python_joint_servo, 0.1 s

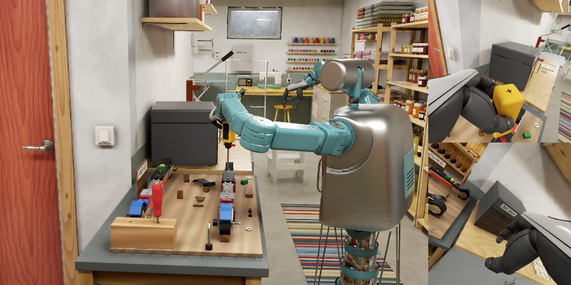R joints 122 75 -77 118 90 -78 31, 460 -308 1217, 17 4 -98, 95 26 18, 21, tips 15 22 125, 15 72 126, 6 44 74. L joints 115 68 -92 112 105 -43 59, 510 175 1185, -3 -76 -65, -100 4 0, 37, tips 13 -18 124, 24 -70 126, 6 -70 126. Torso joints 300. Base. Camera -410 1676 1495, 54 -82 -21, -84 -55 1
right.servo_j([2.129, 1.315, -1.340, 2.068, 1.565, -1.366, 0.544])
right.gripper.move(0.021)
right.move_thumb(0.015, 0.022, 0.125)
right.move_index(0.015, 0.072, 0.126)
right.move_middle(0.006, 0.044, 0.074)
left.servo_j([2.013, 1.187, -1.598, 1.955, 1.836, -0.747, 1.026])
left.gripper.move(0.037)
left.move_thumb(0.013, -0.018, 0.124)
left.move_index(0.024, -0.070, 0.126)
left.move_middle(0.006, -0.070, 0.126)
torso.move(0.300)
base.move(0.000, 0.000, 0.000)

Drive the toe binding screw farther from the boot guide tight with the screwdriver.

right.servo_j([2.130, 1.316, -1.340, 2.069, 1.566, -1.366, 0.545])
right.gripper.move(0.022)
right.move_thumb(0.016, 0.021, 0.125)
left.servo_j([1.963, 1.115, -1.567, 1.872, 1.938, -0.747, 0.868])
left.gripper.move(0.022)
left.move_thumb(0.017, -0.038, 0.120)
left.move_index(0.023, -0.061, 0.123)
left.move_middle(0.006, -0.060, 0.122)
